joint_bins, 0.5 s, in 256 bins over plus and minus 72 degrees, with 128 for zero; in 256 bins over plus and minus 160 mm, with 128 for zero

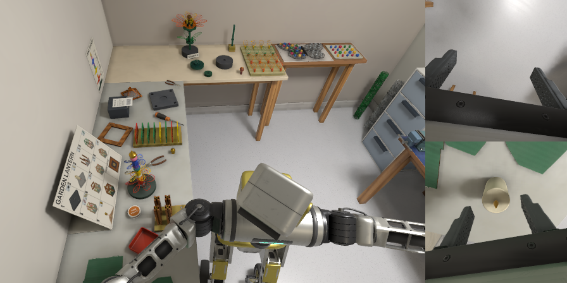R joints 100 43 -121 69 106 -71 -21, 539 -328 892, 0 0 -100, -67 74 0, 70. L joints 144 78 -113 107 -71 115 -130, 334 396 1141, 0 0 -100, -33 94 0, 110. Torso joints 408. Base. Camera 394 -203 1925, -65 1 -76, -5 100 5

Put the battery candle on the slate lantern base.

120 127 129 125 126 134 127 162 128 128 128 128 128 128 128 255 128 128 128 128
